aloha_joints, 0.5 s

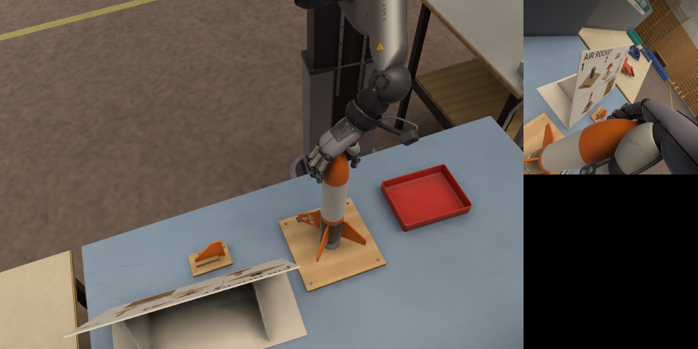R joints 148 -13 -6 105 -33 -44 108, 491 -231 1063, 0 1 -100, 16 -99 -1, 63, tips 12 1 105, 17 77 106, 3 77 106, -10 77 102. Torso joints 834. Base. Camera 994 -426 1780, -60 6 -80, 21 97 -8
[2.592, -0.221, -0.096, 1.831, -0.584, -0.775, 1.884, 0.78, 0.012, 0.001, 0.105, 0.017, 0.077, 0.106, 0.003, 0.077, 0.106, -0.010, 0.077, 0.102, 0.834, 0.000, 0.000, 0.000]

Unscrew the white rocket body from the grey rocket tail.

[2.275, -0.159, -0.241, 1.287, -0.114, -1.525, 2.471, 0.79, 0.012, 0.001, 0.105, 0.017, 0.077, 0.106, 0.003, 0.077, 0.106, -0.011, 0.077, 0.102, 0.834, 0.000, 0.000, 0.000]
